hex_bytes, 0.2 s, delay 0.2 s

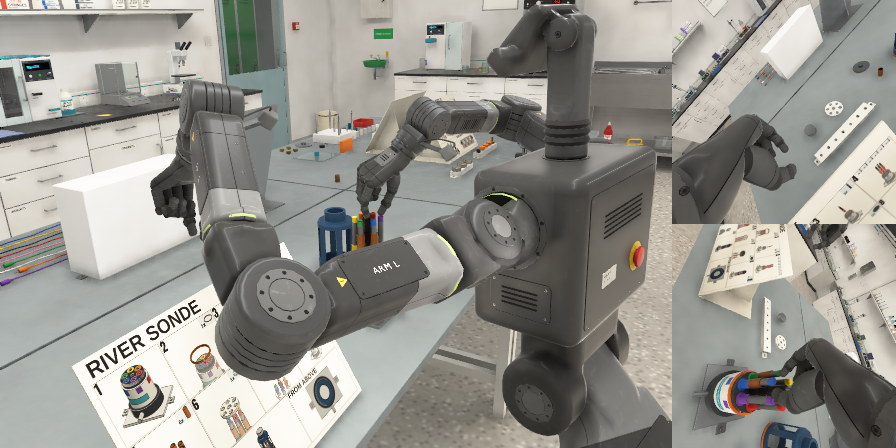R 69 381 1110, -14 96 24, -88 -1 -48, 9, tips 15 30 125, 15 65 125, 6 43 71, -10 41 64, -22 39 59. L -223 295 795, 0 100 0, 69 0 -72, 9, tips 15 -30 124, 15 -65 125, 6 -43 74, -10 -40 66, -22 -39 60. Base. Camera 626, -1 34 94, 100 3 0

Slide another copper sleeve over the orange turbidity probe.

73D5DE80A81085C7FCE758008008008008008008017FE80F8007F380A8008008008097FF7FD800800800E6C800800800800800800800800800800800800800800800800800800
